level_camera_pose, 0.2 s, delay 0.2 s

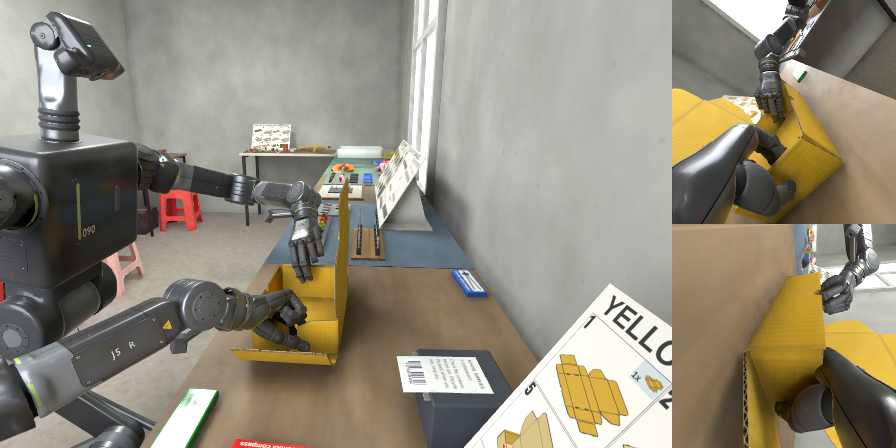R -58 398 615, 73 68 -1, 11 -12 99, 0, tips 12 41 123, 21 52 125, 6 53 124, -10 43 56, -22 42 51. L -66 373 852, 24 91 -33, 14 31 94, 13, tips 14 -35 123, 24 -63 125, 6 -62 124, -10 -42 58, -22 -41 53. Base. Camera 421, 0 28 96, 100 0 0
R486600404573568499511488599000t500500500i500500500m500500500r500500500l500500500 L483593463524591467514531594013t500500500i500500500m500500500r500500500l500500500 B500500500

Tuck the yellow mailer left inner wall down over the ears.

R486602403573568499511489599000t509534482i498481491m499484491r500499500l501500501 L483595462524594477511521597000t505474489i497515494m500513494l500500499
